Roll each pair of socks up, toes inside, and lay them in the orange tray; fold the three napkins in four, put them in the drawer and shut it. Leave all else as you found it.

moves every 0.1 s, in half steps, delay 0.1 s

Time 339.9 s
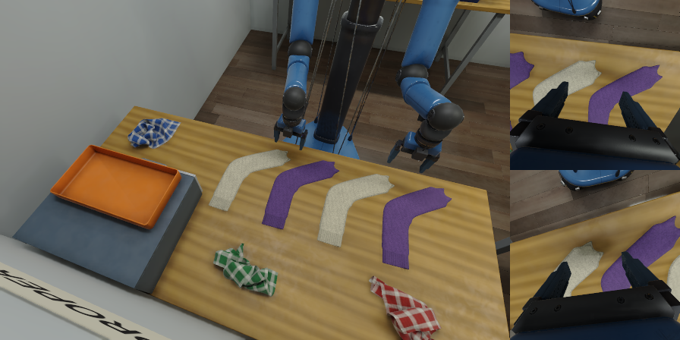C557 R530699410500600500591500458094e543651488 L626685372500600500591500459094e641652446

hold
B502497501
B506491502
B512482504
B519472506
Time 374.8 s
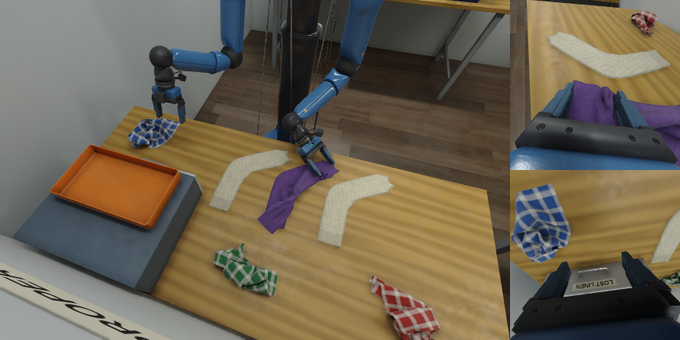C557 R412679429489595471594500466094e472657495 L567715387558550435425500434075e590657473

hold
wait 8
L500500500
L500504500
L500508500
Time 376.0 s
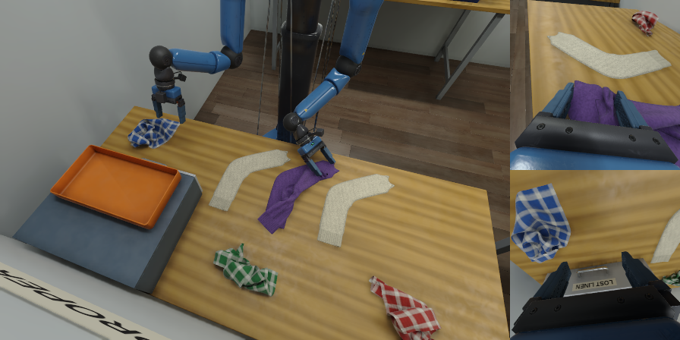C557 R412679429489595471594500466094e472657495 L567715388558550435425500433075e591657474

L500510500
L500508500
L500506500500500500500
hold
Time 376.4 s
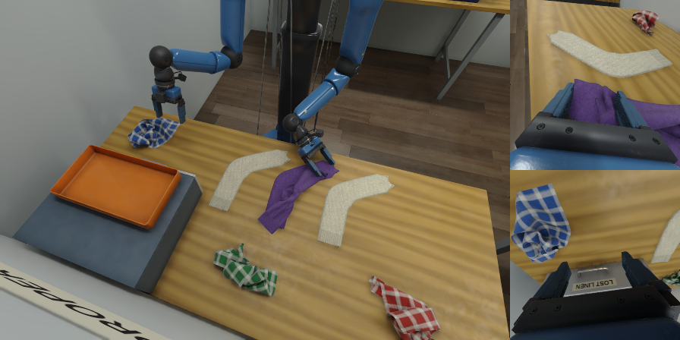C557 R412679429489595471594500466094e472657495 L567716388558550435425500433075e590657473

hold
hold
L502506501502500501494
L500506500
L497506497502500499487
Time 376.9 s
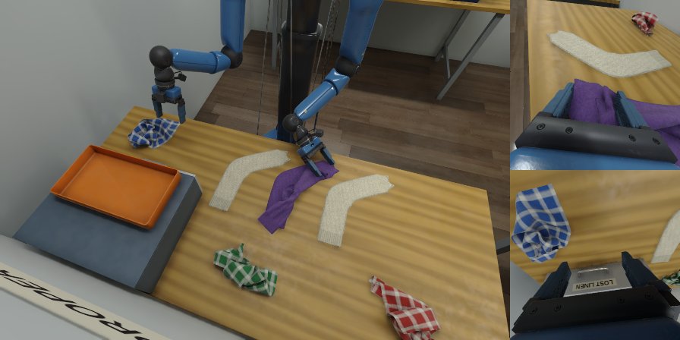C557 R412679429489595471594500466094e472657495 L567716388558549435426499433075e590657473

L495504494
L495504494504500499482
L497506495
L497506497502500501494
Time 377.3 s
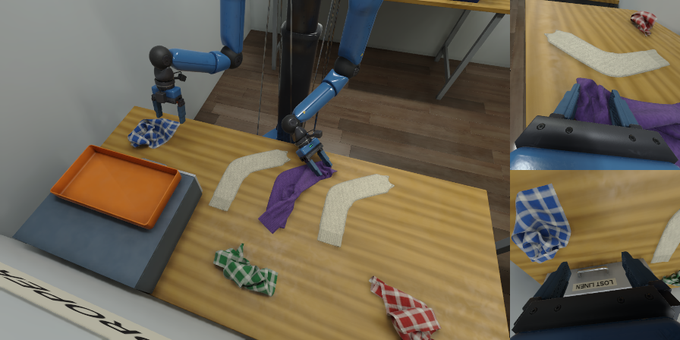C557 R412679429489595471594500466094e472657495 L566716386558549435426499433054e589657472

L495506496
L497504495502500499493
L495504494
L495506494504500499493
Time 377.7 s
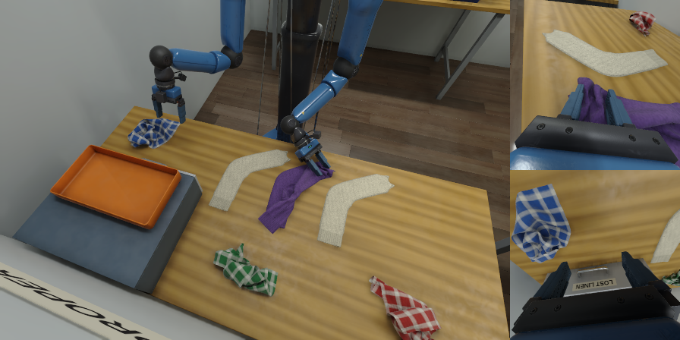C557 R412679429489595471594500466094e472657495 L565716385558549435426499433041e588657471

L495506494
L497506497502500501493
L495506494
L495504494502500501494
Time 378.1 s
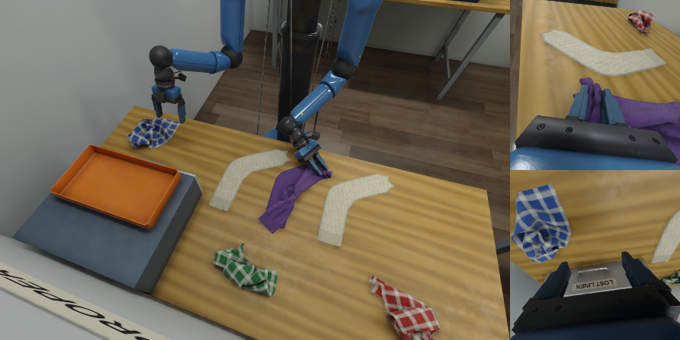C557 R412679429489595471594500466094e472657495 L563716384558549435426499433027e586658470

L495504494
L495506494502500501493
L495506494
L497504497502500501485
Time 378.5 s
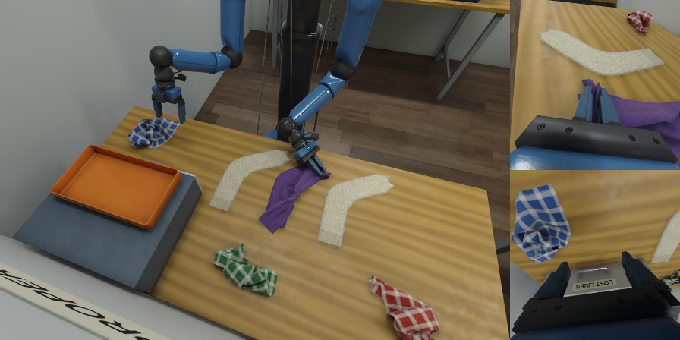C557 R412679429489595471594500466094e472657495 L562716383558549435426499433015e585658469

L497506497
hold
L500504500
hold
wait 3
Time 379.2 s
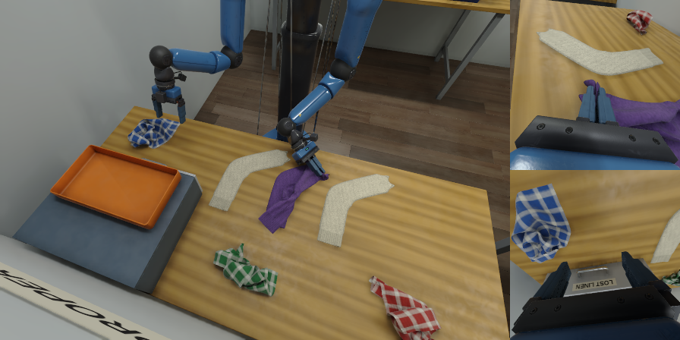C557 R412679429489595471594500466094e472657495 L561716383558549435426499433008e584658468

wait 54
L500500500500500500500
hold
L501498498502500501500
L502490501
L502482501
L499474498498500501500
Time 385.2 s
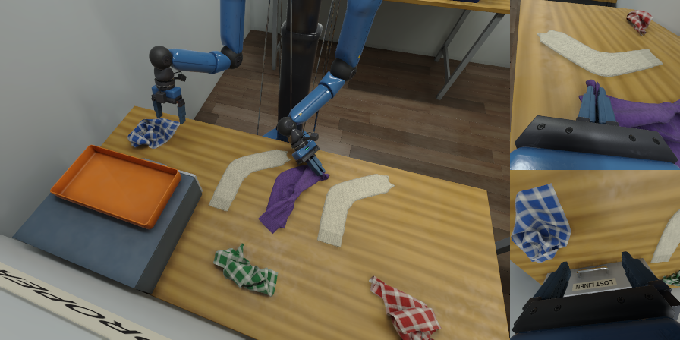C557 R412679429489595471594500466094e472657495 L561714383558550435425500433008e585658469

L497470497493496502500
L491466493486494504500
L487462486479492508500
L484460483472488511500
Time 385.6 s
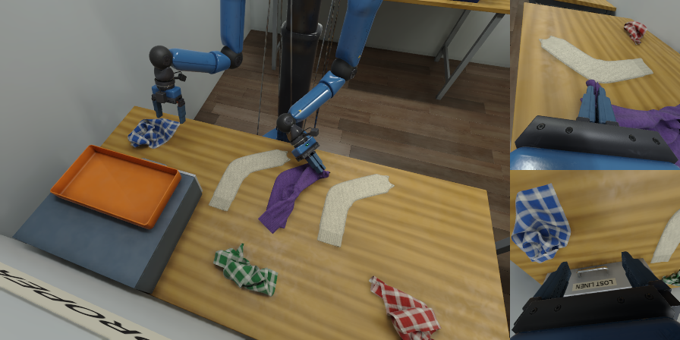C557 R412679429489595471594500466094e472657495 L560708381558547433427492432008e585658469

L484460483469486512500
L484462483469486514500
L484464485469488514500
L487470488468488516500
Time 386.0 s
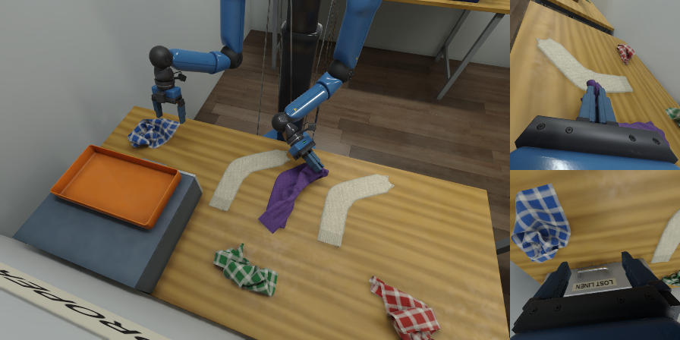C557 R412679429489595471594500466094e472657495 L557699378561537430437470429008e582658467

L489476488470490518500
L491478489471490521500
L490480491471490521500
L490480491471490521500
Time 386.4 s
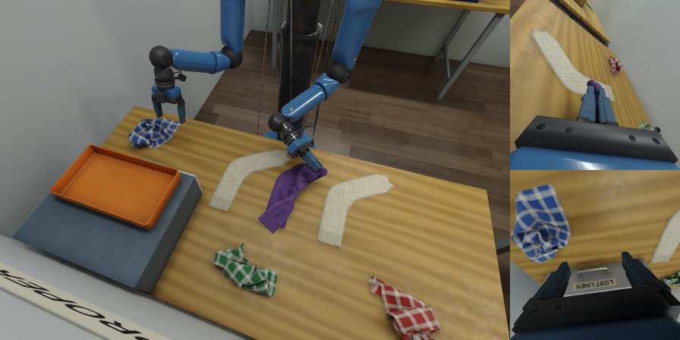C557 R412679429489595471594500466094e472657495 L554694375562529427448445434008e580658465

L490480491469492520500
L490478491469492520500
L492480491471490521500
L492482491471490521500
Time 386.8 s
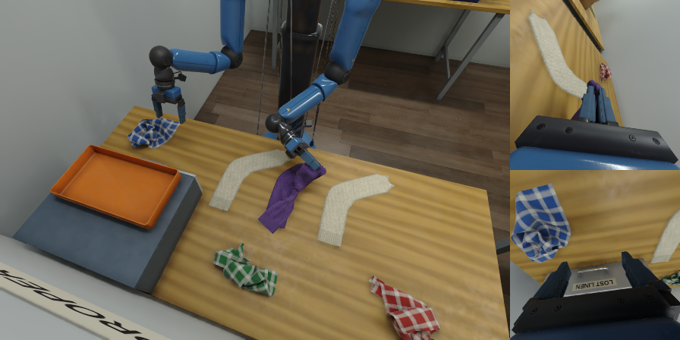C557 R412679429489595471594500466094e472657495 L552689373563522426462425446008e578657463

L491482493471492521500
L491484493472494523500
L493488494472494523500
L493488494472494523500
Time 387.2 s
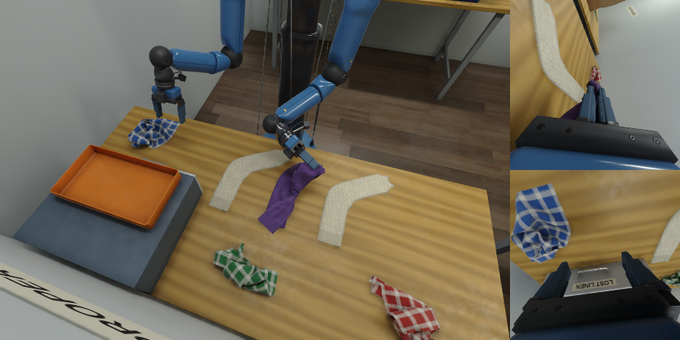C557 R412679429489595471594500466094e472657495 L550686371564517425479410462008e575657461

L493488494472496525500
L493490494472496525500
L493490494472496523500
L493488494474494524500
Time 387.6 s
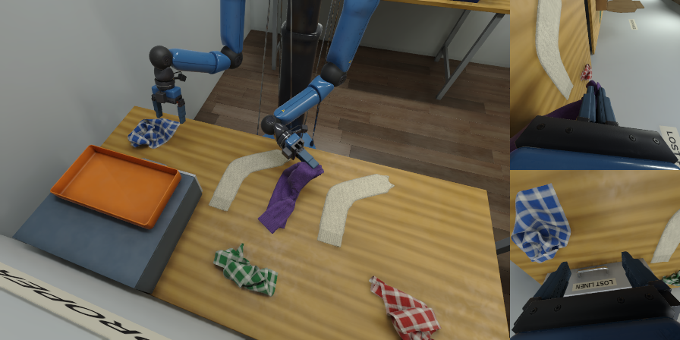C557 R412679429489595471594500466094e472657495 L549684370564512424497402482008e574657460

L493490494474494526500
L493490494472496525500
L495492494472496525500
L495494494474496526500
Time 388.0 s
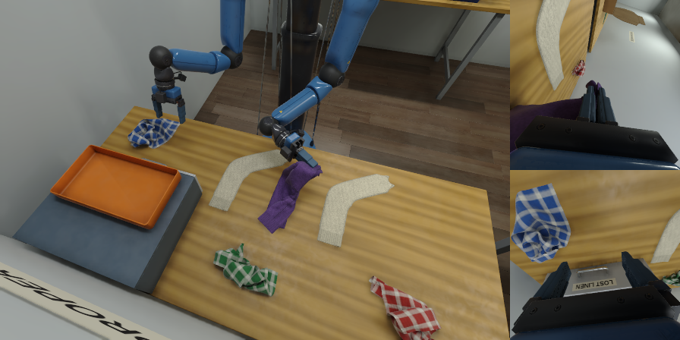C557 R412679429489595471594500466094e472657495 L547681369565509425516401502007e572656459

L495496494476498526500
L495496496476498526500
L493496496473498528500
L493496494473498528500
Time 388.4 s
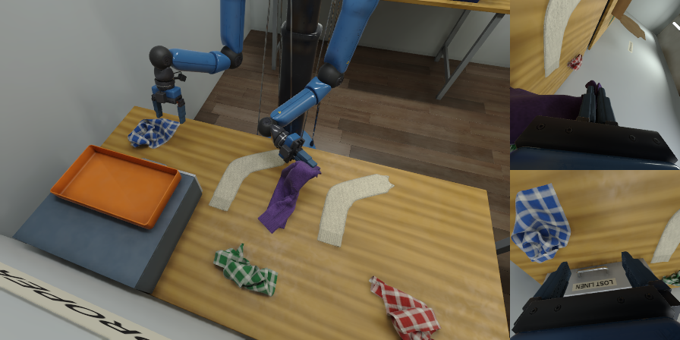C557 R412679429489595471594500466094e472657495 L546681368565508425535409521007e570656458

L495496494476498526500
L495498496476496526500
L495498496473496528500
L495498494473498528500
